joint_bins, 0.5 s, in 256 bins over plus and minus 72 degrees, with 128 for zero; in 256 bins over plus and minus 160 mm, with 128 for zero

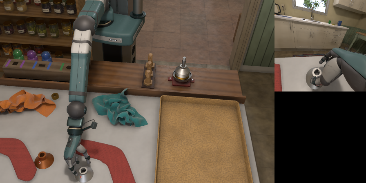R joints -13 72 60 2 44, 815 210 53, 18 47 -87, 94 -35 0, 35, tips 15 12 125, 15 81 126, 6 43 74. Torso joints 701. Base. Camera 1409 628 1163, -68 -21 -70, -30 95 0

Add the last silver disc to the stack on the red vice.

128 132 126 126 128 58 128 135 129 128 119 128 128 128 128 128 128 128 128
